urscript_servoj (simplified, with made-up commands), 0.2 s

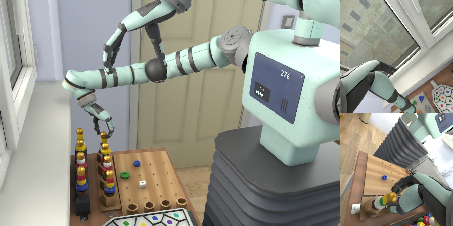R joints 47 47 -29 52 143 -142 -70, 461 -371 125, -1 0 -100, -66 75 1, 27, tips 13 20 104, 20 59 105, 6 59 105. L joints 125 57 -83 100 122 -98 101, 482 82 530, 0 0 -100, -100 0 0, 81, tips 13 10 103, 18 -89 104, 3 -90 105. Torso joints 312. Base. Camera 637 590 705, -36 -82 -45, -93 37 8
right: servoj([0.8118, 0.8171, -0.4976, 0.9162, 2.4903, -2.4860, -1.2142])
right: rq_move(169)
right: set_thumb([0.013, 0.020, 0.104])
right: set_index([0.020, 0.059, 0.105])
right: set_middle([0.006, 0.059, 0.105])
left: servoj([2.1748, 1.0015, -1.4511, 1.7444, 2.1226, -1.7181, 1.7546])
left: rq_move(0)
left: set_thumb([0.013, 0.010, 0.103])
left: set_index([0.018, -0.089, 0.104])
left: set_middle([0.003, -0.090, 0.105])
set_torso([0.312])
set_base([0.000, 0.000, 0.0000])

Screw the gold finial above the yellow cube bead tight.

right: servoj([0.8121, 0.8167, -0.4975, 0.9158, 2.4894, -2.4850, -1.2133])
right: rq_move(192)
right: set_thumb([0.013, 0.024, 0.104])
right: set_index([0.020, 0.055, 0.105])
right: set_middle([0.006, 0.053, 0.105])
